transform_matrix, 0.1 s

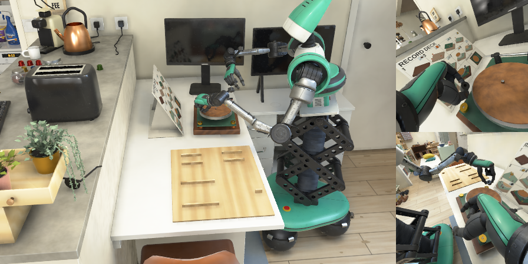R 402 -93 182, -62 30 -72, 40 92 3, 26, tips 15 18 124, 15 76 125, 6 43 74, -10 40 66, -21 39 60. L 576 135 131, 24 -37 -90, -80 45 -40, 9, tips 15 -30 124, 16 -62 125, 6 -45 63, -10 -42 56, -22 -42 51. Base. Camera 199 1944 1034, 19 -85 -49, -98 -21 -2
right matrix: -0.671 0.401 -0.624 0.402 0.272 0.916 0.296 -0.093 0.690 0.029 -0.724 0.182; gripper: 0.026; thumb: 0.015 0.018 0.124; index: 0.015 0.076 0.125; middle: 0.006 0.043 0.074; ring: -0.010 0.040 0.066; little: -0.021 0.039 0.060
left matrix: -0.549 -0.801 0.238 0.576 -0.814 0.446 -0.372 0.135 0.192 -0.398 -0.897 0.131; gripper: 0.009; thumb: 0.015 -0.030 0.124; index: 0.016 -0.062 0.125; middle: 0.006 -0.045 0.063; ring: -0.010 -0.042 0.056; little: -0.022 -0.042 0.051
base: 0.000 0.000 0.000

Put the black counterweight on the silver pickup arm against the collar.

right matrix: -0.671 0.401 -0.624 0.402 0.272 0.915 0.296 -0.093 0.690 0.029 -0.723 0.182; thumb: 0.016 0.019 0.124; middle: 0.006 0.044 0.073; little: -0.022 0.039 0.059
left matrix: -0.623 -0.718 0.311 0.591 -0.780 0.542 -0.312 0.108 0.056 -0.437 -0.898 0.136; gripper: 0.000; thumb: 0.017 -0.048 0.118; index: 0.018 -0.046 0.118; ring: -0.010 -0.041 0.057; little: -0.021 -0.041 0.051
